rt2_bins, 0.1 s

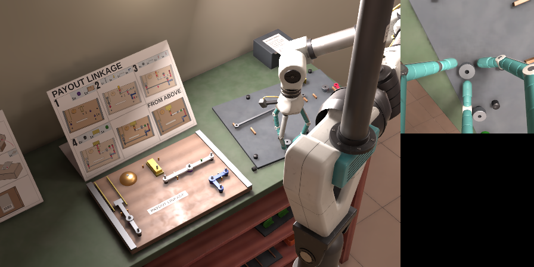R 343 -376 30, 0 0 -100, 25 -97 0, 35, tips 0 -24 200, 21 12 200, -21 12 199. Base. Camera -371 800 1395, 49 -53 -70, -76 -65 -4

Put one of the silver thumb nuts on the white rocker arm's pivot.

0 128 128 128 128 128 128 204 128 128 128 128 128 128 128 128 128 128 128 128
